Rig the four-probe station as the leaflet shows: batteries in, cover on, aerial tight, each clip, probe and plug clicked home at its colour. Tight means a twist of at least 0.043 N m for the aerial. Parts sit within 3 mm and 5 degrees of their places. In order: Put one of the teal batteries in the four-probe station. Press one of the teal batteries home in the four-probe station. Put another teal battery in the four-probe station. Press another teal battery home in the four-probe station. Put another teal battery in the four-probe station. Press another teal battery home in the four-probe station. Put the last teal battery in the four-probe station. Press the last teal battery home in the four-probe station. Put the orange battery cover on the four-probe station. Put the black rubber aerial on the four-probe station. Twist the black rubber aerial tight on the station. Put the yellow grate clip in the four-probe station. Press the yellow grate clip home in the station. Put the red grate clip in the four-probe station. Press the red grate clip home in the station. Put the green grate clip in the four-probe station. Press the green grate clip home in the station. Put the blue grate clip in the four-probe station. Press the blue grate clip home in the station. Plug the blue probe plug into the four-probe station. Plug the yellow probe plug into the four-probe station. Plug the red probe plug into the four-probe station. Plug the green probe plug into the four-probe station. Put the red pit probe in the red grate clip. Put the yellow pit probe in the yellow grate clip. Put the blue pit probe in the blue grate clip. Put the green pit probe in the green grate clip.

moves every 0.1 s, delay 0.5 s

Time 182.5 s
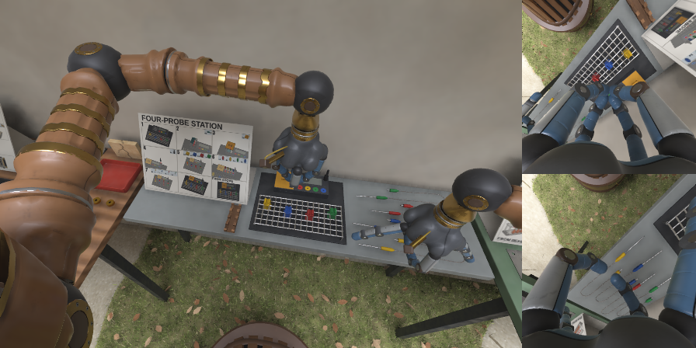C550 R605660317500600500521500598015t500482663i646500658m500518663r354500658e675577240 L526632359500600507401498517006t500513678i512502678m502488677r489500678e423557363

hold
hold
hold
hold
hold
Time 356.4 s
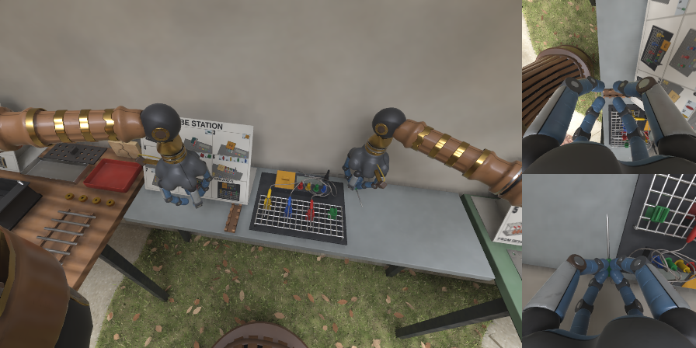C550 R587668381501600505429497571009t500486677i514501678m501514677r486499677e652593296 L450650355501600502443500582029t500524679i525500679m500476679r476500679e352564317

R496517495e497508500
R499516498500500501500e498506499
R500510499
hold
hold
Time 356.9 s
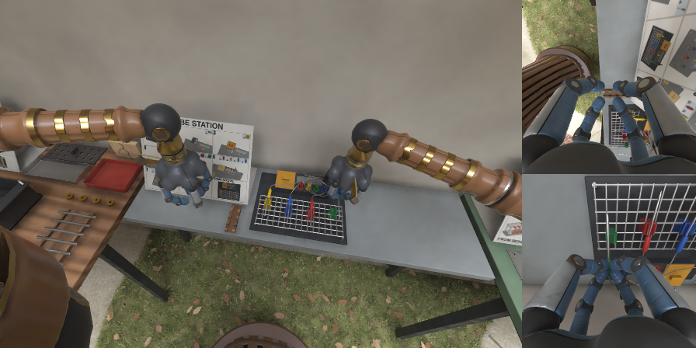C550 R570670369502600508443494582008t500486677i514501677m502514677r487498677e649601298 L450650355501600502443500582029t500524679i525500679m500476679r476500679e353564317

hold
R501502499t500508496i486499492m498487492r513502492
R501504499500501500500t500510494i484499489m498485490r516502490
R501506498i483499489m498484490
R501506498t500510494m498484490r516502490
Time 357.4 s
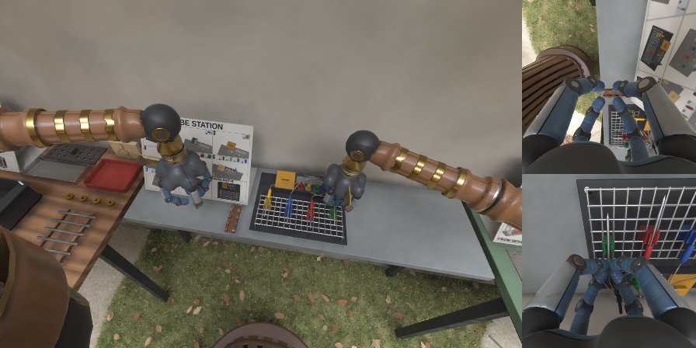C550 R569676368501600508443494582008t500486677i514501677m502513677r487498677e649603297 L450650355501600502443499582029t500524679i525500679m500476679r476500679e353564317

R501505499
R500504499
R500504499
R500504499
R500504499
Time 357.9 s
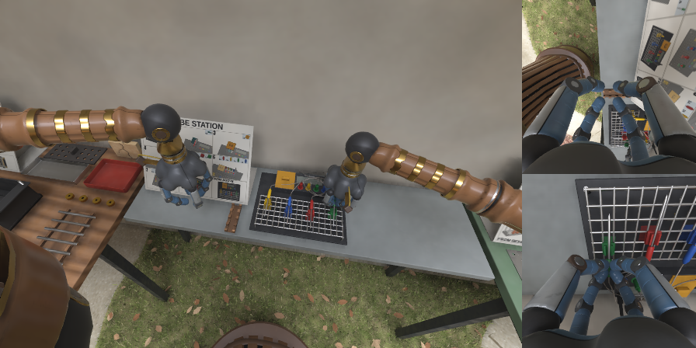C550 R569678368501600508443494582006t500487676i513502677m502513676r488498677e649604296 L450650355501600502443500582029t500524679i525500679m500476679r476500679e353564317

R500504499
hold
hold
R500502499t500507496i486497492m498486492r513503492
R501499499t500498500i497497497m498497497r502503497
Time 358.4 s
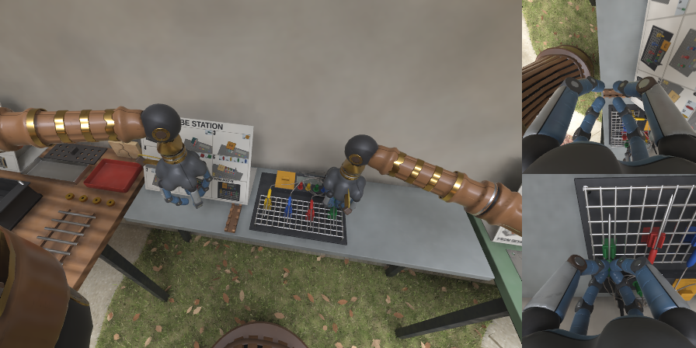C550 R569680369501600508443494582006t500488676i513502677m502513676r488497677e648605296 L450650355501600502443499582029t500524679i525500679m500476679r476500679e353564317

Rt500488502i510497501m498510501r489503501
R501498498t500485503i514497502m498515502r485503502
R500490498t500485503i515498503m498516503r484503503
R500481499t500493501m499509502r491500502
R500477499t500499501i504500501m500503501r497500501
R501477498t500501500i500500501m500499500e502486505
